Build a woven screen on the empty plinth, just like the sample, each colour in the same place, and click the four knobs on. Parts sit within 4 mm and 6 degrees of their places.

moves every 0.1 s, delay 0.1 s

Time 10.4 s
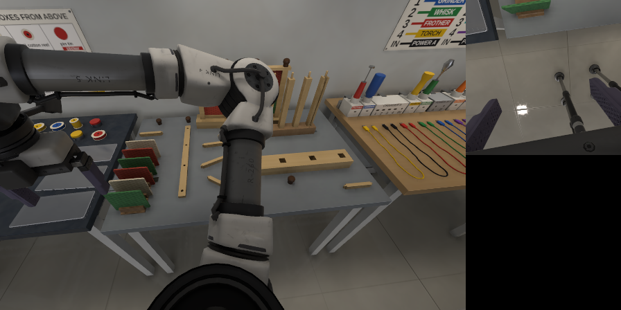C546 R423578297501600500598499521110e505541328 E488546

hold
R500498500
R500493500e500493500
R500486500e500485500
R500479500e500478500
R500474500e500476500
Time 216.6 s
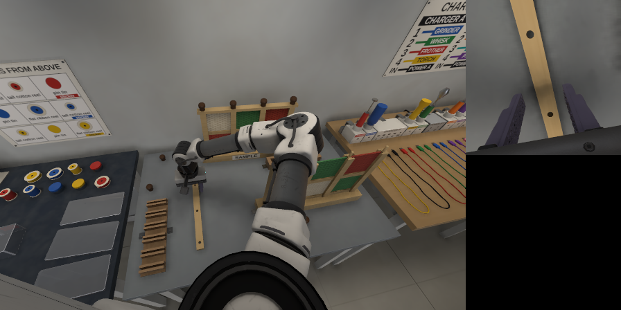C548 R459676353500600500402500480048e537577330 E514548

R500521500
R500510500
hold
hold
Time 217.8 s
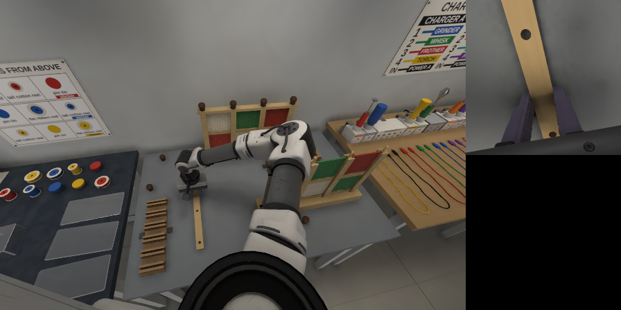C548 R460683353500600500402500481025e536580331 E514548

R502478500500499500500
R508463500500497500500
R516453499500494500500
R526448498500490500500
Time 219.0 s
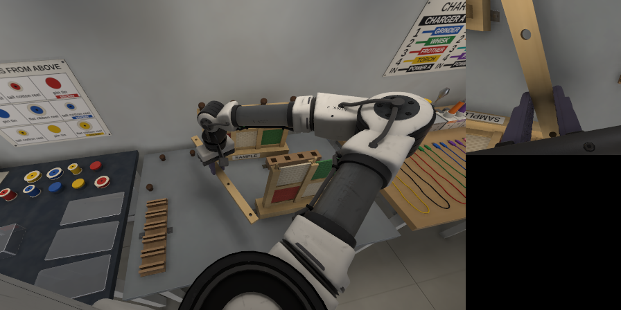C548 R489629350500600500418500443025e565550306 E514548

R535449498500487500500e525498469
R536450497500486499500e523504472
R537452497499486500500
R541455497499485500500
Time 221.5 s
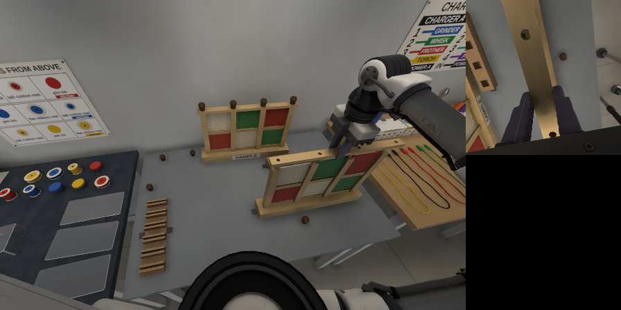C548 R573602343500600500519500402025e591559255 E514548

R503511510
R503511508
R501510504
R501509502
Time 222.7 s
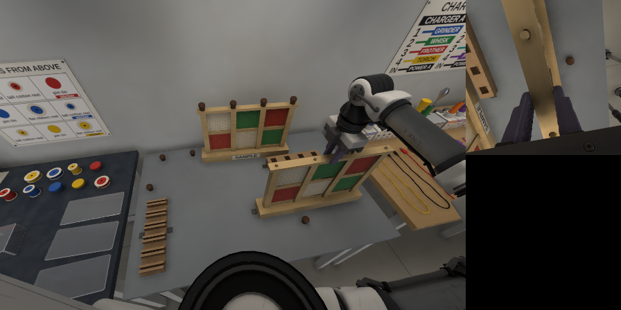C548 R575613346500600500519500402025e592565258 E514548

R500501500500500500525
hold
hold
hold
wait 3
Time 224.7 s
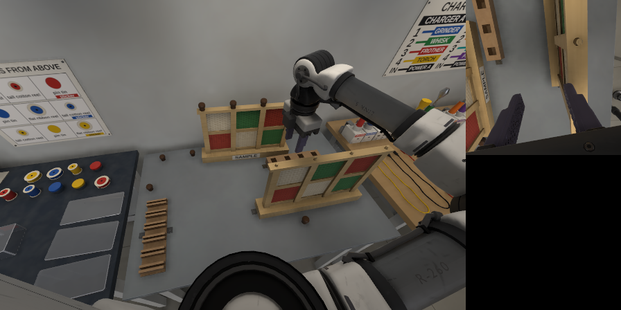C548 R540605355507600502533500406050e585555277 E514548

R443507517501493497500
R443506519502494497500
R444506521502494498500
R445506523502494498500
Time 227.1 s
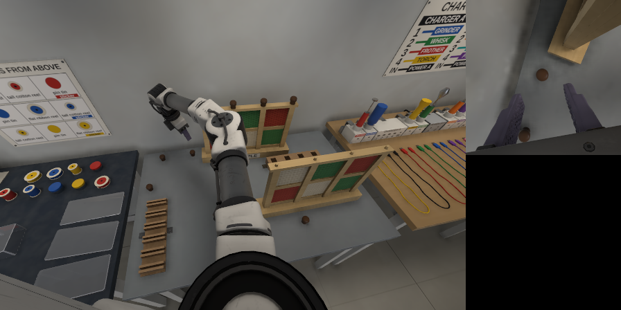C548 R445651411519597517566500425050e495580337 E514548

R500543499
R500533499
R500521500
hold
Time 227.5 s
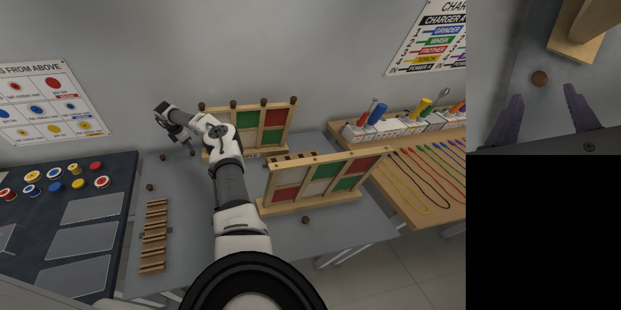C548 R445665411519597517566500425050e493588336 E514548

hold
hold
hold
R501509504
R502518507
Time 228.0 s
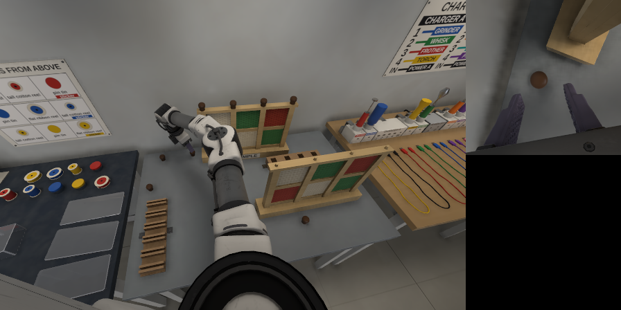C548 R445666411519597517566500425050e492589336 E514548

R503528508
R504531508
R505528506
R504520504
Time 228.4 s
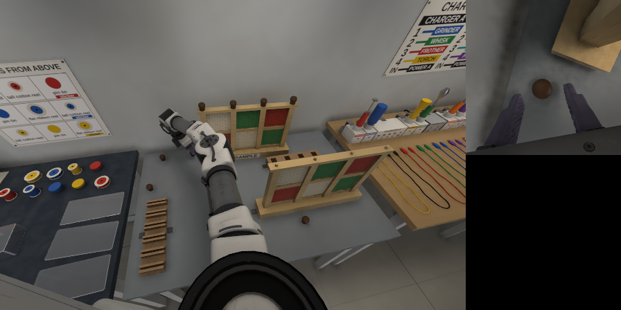C548 R446677415519597517566500425050e484596333 E514548

R502510502
hold
hold
hold
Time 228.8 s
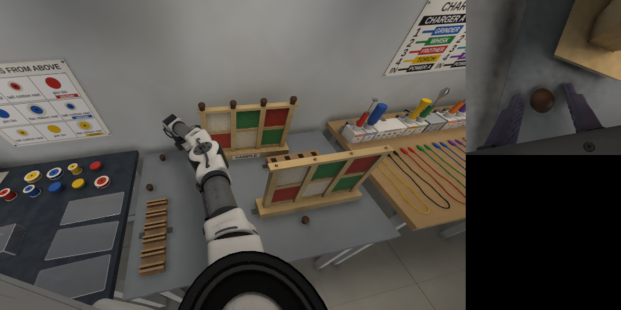C548 R447680415519597517566500425050e483598332 E514548

R501500500500500500460
R500500500500500500460
R500500500500500500460
R499500500500500500460
R500500500500500500473
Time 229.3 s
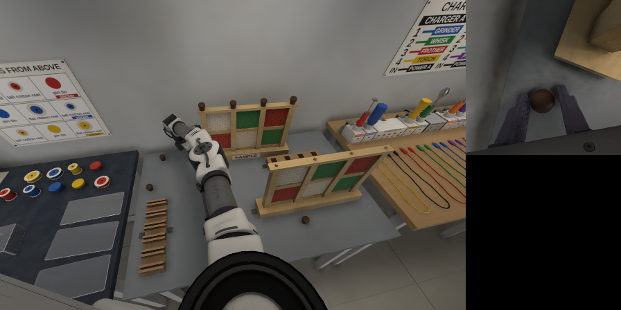C548 R447680415519597517566500425027e483598332 E514548

hold
R500494500
R500484500
R500469501
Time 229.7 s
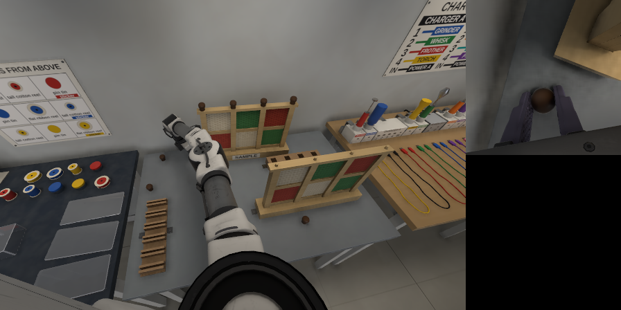C548 R447679415519597517566500425026e485596333 E514548

R500455501
R500444501
R500440500
R500439500
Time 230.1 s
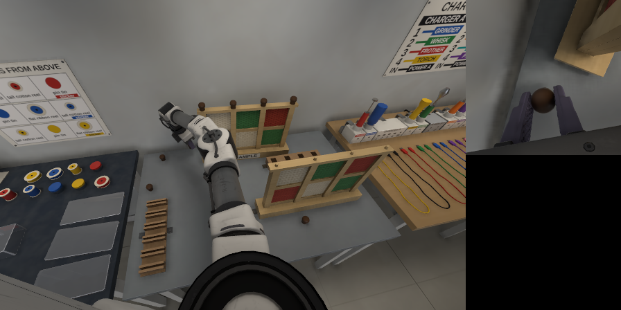C548 R447661416519597518566501425026e492585336 E514548

R500439500
R500438500
R500439500
R501439501
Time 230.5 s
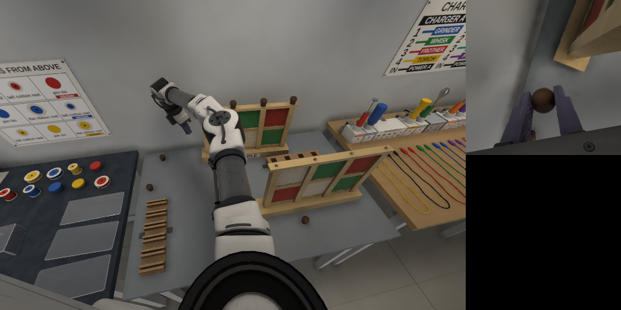C548 R447636415519597517566500425026e494572336 E514548

R501439500
R504439499
R508440497
R519445495500502500500
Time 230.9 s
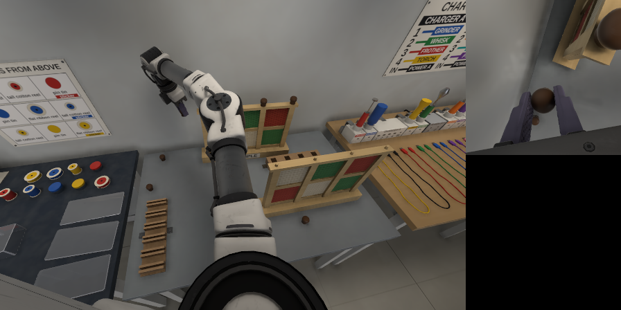C548 R448612415519597517566500425026e494560335 E514548

R531452491499503500500
R543463487499504500500
R551475483500504500500
R556487481500505500500e562489490
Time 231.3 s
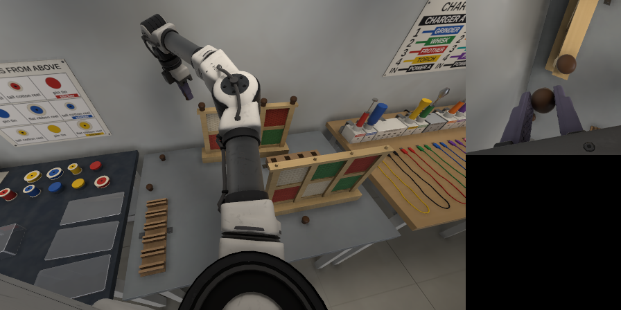C548 R461594411520597516563500422026e510550332 E514548

R558496481499505500500
R558501481499505500500
R559503481499505500500
R559504480500505500500
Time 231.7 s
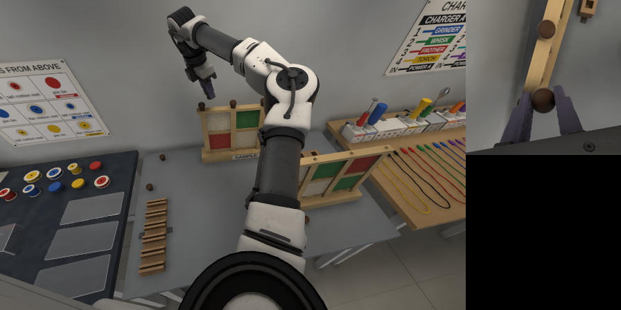C548 R484592403521597515558500418026e534547326 E514548

R559504481500505500500
R558503481500505500500
R558502481499505500500
R559503480499505500500
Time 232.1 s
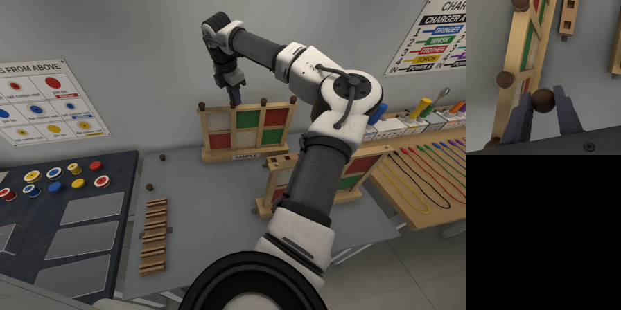C548 R507593396522597514552501415026e553546315 E514548

R559503481499506500500
R559503481500506500500
R558503481500505500500
R558503480500505500500
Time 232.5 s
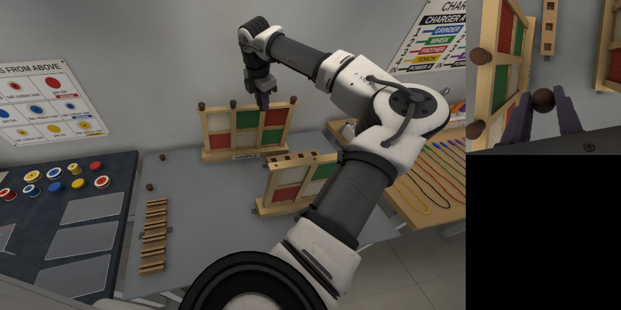C548 R531595388523597512545500411026e567546302 E514548

R558503480500505500500
R558503481500505500500
R559503481500505500500
R559503481499505499500
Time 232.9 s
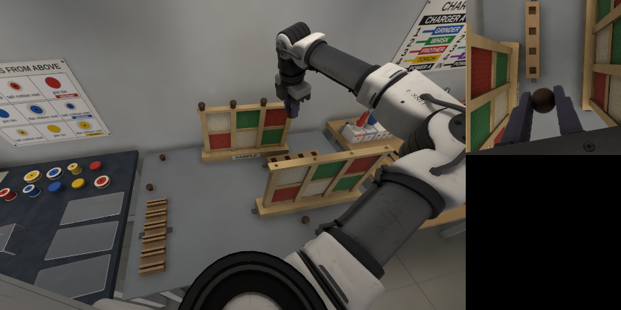C548 R554596380523597511539501408026e577547289 E514548

R559503480499505499500
R558503480500505499500
R558503480500505500500
R558503481500505500500
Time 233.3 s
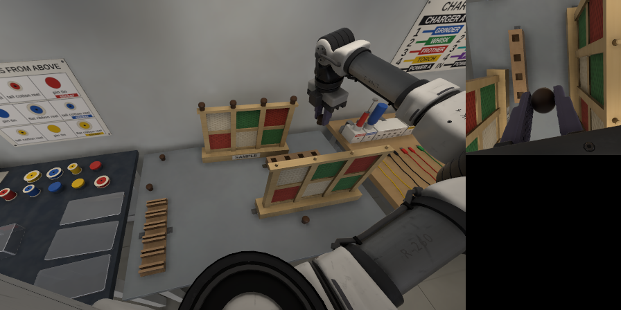C548 R577597372524597508533500406026e583549277 E514548

R558503481500505500500
R558503481500505499500
R558503480500505499500
R558503481500505500500
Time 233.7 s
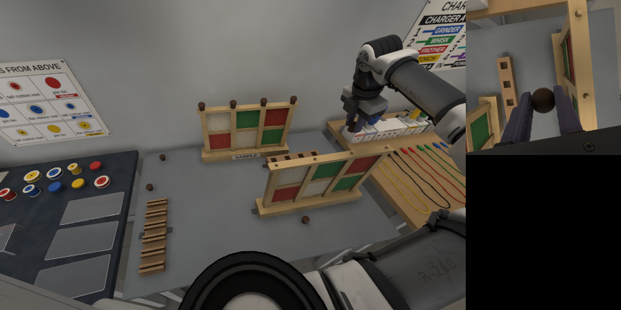C548 R600598365525597507526500404026e586551269 E514548

R556503481500505500500
R547503484500504500500
R535502488500503499500
R521501493
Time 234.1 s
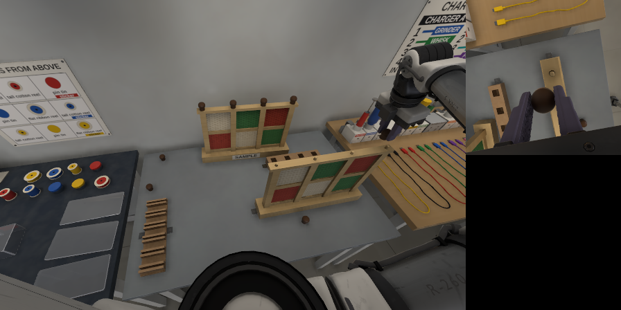C548 R621599358525597505520500402026e588553266 E514548

hold
hold
hold
hold
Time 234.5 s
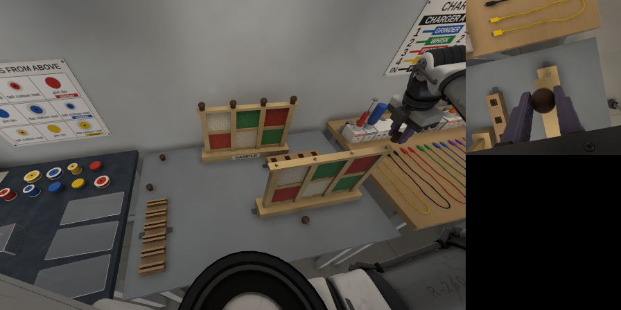C548 R625599356526597505520500402026e588553266 E514548

R499506500
R498512500
R498515500
R499514501
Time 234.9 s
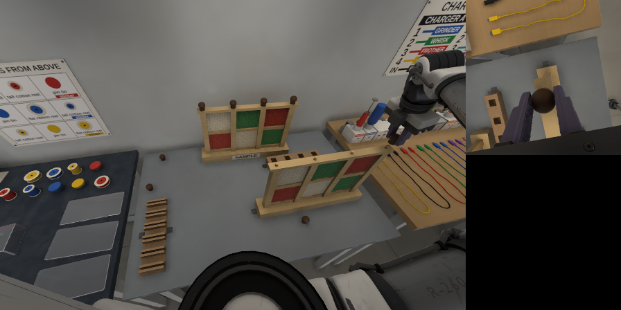C548 R624603356526597505520500402026e588555265 E514548

R500512500
R500511500
R500511500
R500512500
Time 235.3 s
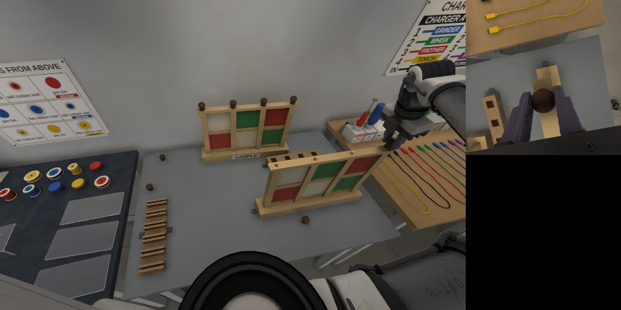C548 R624608356526597505520500402026e589557265 E514548

R500510500
R500513500
R501514500
R501513500
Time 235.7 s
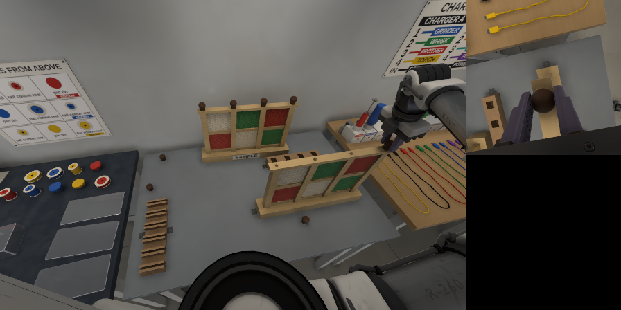C548 R624608357527596506520500402026e589557265 E514548

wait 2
R501508500
R501504500
R501500500
R500497500
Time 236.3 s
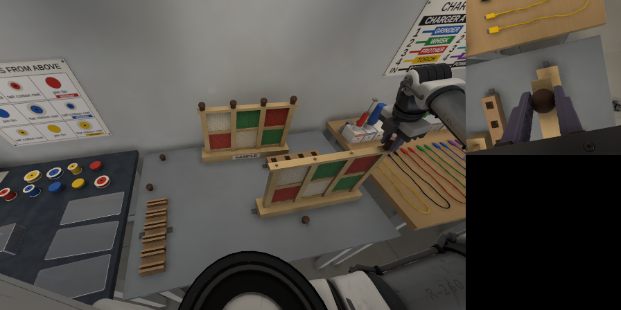C548 R624608357526596505520500402026e589557265 E514548

hold
hold
hold
hold
R500499500500500500524
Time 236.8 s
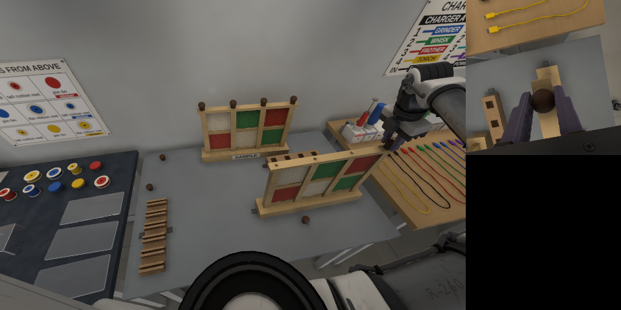C548 R624608356526596505520500402026e589557265 E514548

hold
hold
hold
hold
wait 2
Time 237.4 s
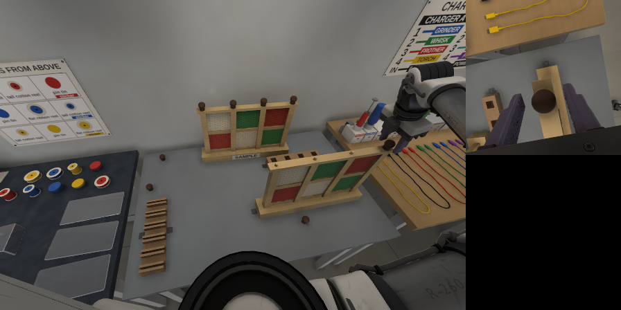C548 R624607357526596505520500402050e589557265 E514548

hold
R500495500
R500485500
R498476499
R495473496500501501500e498490498
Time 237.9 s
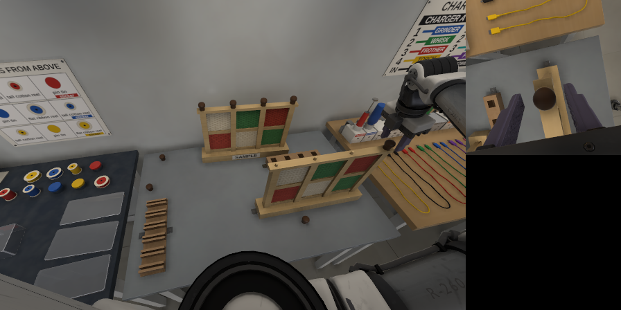C548 R624602356526596505520500402050e588554265 E514548

R489481490e500492490
R480495483500502502500e503497481
R470511476499502502500
R463520471499503503500
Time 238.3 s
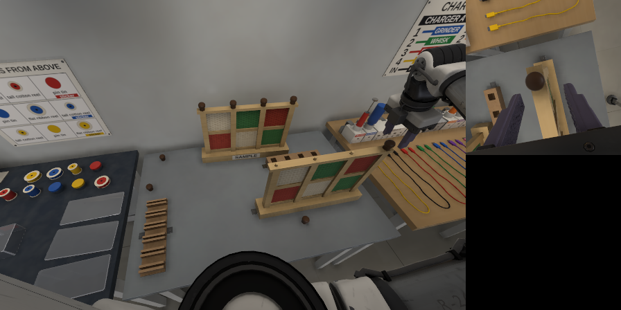C548 R616599350524597504518500402050e589553259 E514548

R459525468499503503500
R458526467500503504500
R457526467500503504500
R457526466500503504500
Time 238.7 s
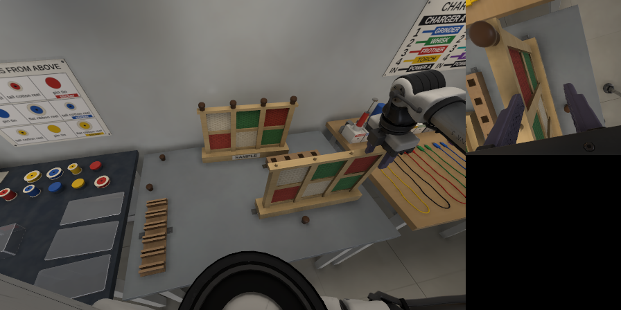C548 R600609337520598503514501401050e590555245 E514548

R457526466499503504500
R457526467499503504500
R458529469499504504500
R460535472499504505500
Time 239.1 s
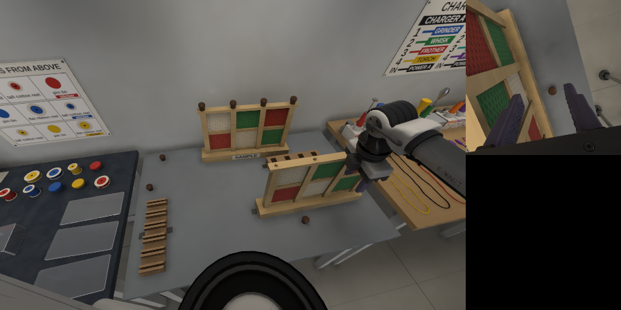C548 R583620324516599502509500400050e590558234 E514548

R465542480499505506500
R473549492500506506500
R481555502500507507500
R489557510500507507500
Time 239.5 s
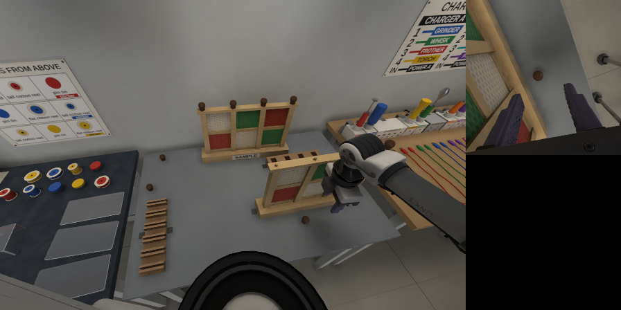C548 R572639320508600500501500400050e592568233 E514548

R494556513500506507500e505539515
R496553512500505506500e502538514
R497546508500503504500
R499534504
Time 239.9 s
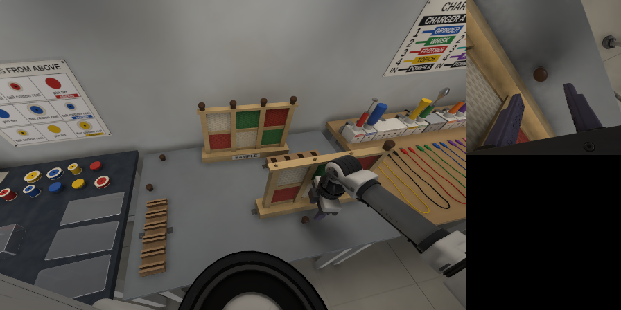C548 R570660324500600499494499400050e593582239 E514548

R500520502
hold
R500502500
hold
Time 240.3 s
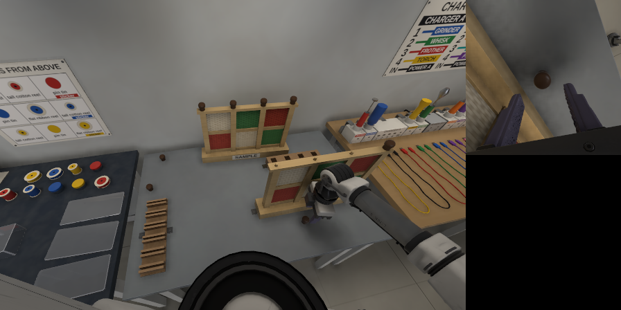C548 R570665324500600500494500400050e593585240 E514548

hold
R500509501
R499520501
R499531501
R499534501
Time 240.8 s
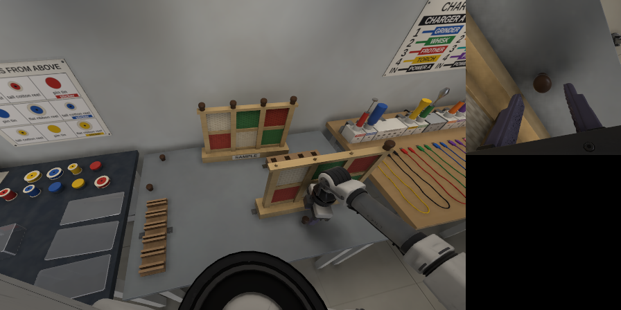C548 R570672325500600500494500400050e592588241 E514548

R500530501
R500521500e498514501
R500511500
hold
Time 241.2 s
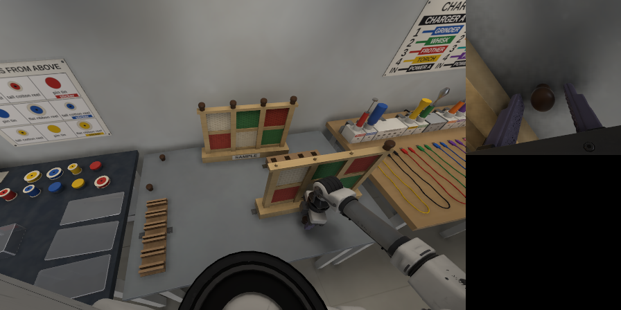C548 R569681325500600500494500400050e592594242 E514548

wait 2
R500500500500501500460
R500500500500501500460
R500500500500500500460
R500500500500500500460
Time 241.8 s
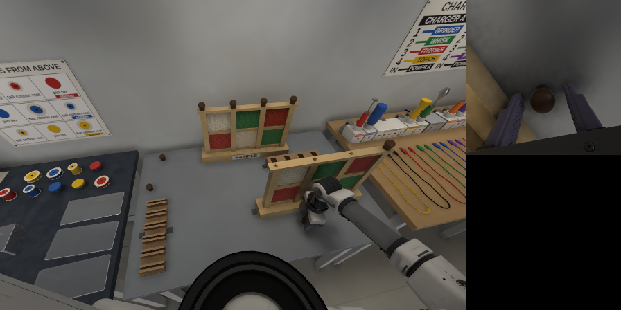C548 R569682325500600500493500400039e592594242 E514548

R500500500500500500468
hold
R500495500
R500487499
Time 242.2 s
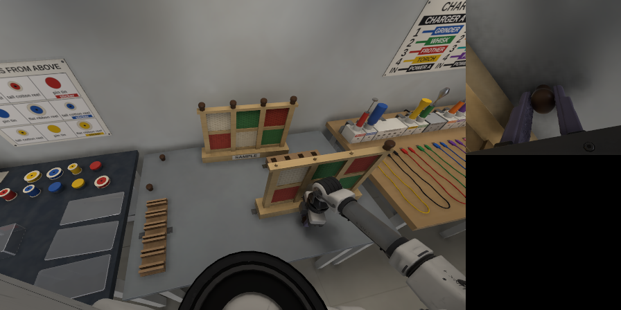C548 R569681325500600500493500400026e592594242 E514548

R498477496500499500500
R494468492500498500500
R490460488500496500500
R489452487500496500500e501473484
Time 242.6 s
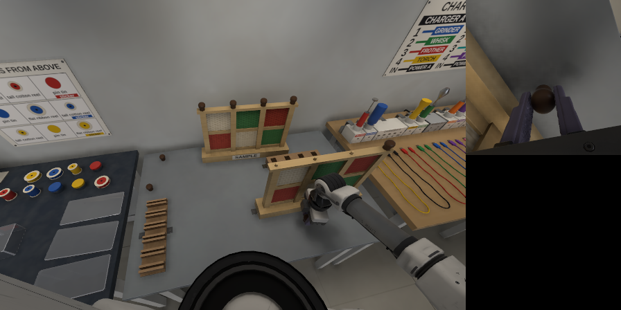C548 R568671323500600500495500400026e592586238 E514548

R491447487500495500500e500472483
R493445490499495501500
R497445494499495501500
R501444500499495500500
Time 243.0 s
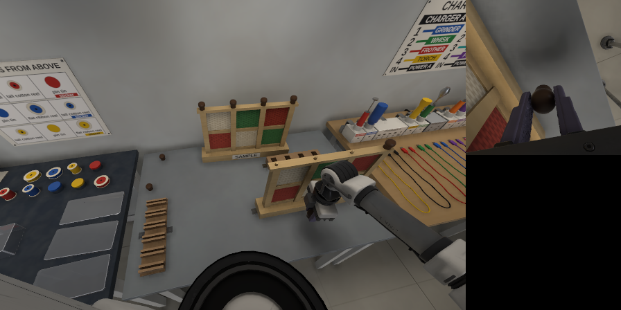C548 R564649318500600500502500400026e592573233 E514548

R507445506500495500500
R512446513500495500500
R517450518500496501500
R520453523500496500500
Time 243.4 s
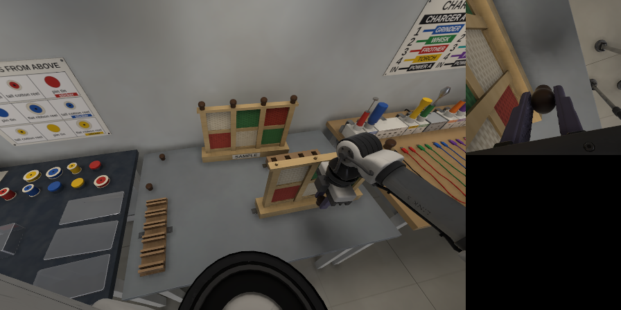C548 R568628321500600500509500400026e591563234 E514548

R524457527500496500500
R527460530500496500500
R529464532500497500500
R530465533500497500500
